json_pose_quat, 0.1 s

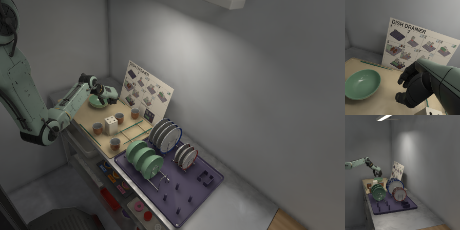R 524 322 940, 2 31 -95, 99 -11 -1, 23, tips 19 35 149, 31 77 150, 8 77 150, -13 48 79. Base. Camera 60 -622 1729, 59 51 -63, 74 -65 16
{"arm": {"position": [0.524, 0.322, 0.940], "rotation": [0.111, -0.736, -0.658, -0.113], "gripper": 0.023, "thumb": [0.019, 0.035, 0.149], "index": [0.031, 0.077, 0.150], "middle": [0.008, 0.077, 0.150], "ring": [-0.013, 0.048, 0.079]}, "base": [0.000, 0.000, 0.000]}

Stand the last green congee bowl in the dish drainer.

{"arm": {"position": [0.516, 0.381, 0.922], "rotation": [0.067, -0.699, -0.705, -0.105], "ring": [-0.013, 0.049, 0.079]}, "base": [0.000, 0.000, 0.001]}
